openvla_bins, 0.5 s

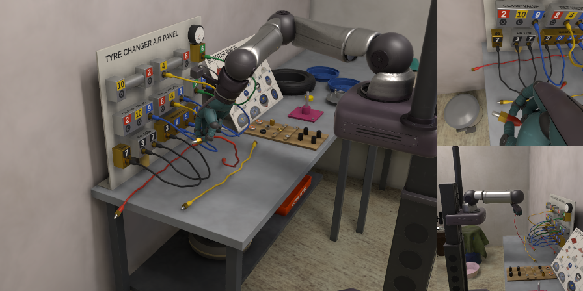R -42 -4 1307, -15 99 0, -45 -7 89, 1, tips 18 35 106, 19 57 107, 7 45 62, -10 43 56, -22 41 51. Base. Camera 1616, 1 -89 -45

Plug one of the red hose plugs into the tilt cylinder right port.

136 36 113 118 150 134 0 128 128 128 128 128 128 128 128 128 128 128 128 128 128 128 128 128 128
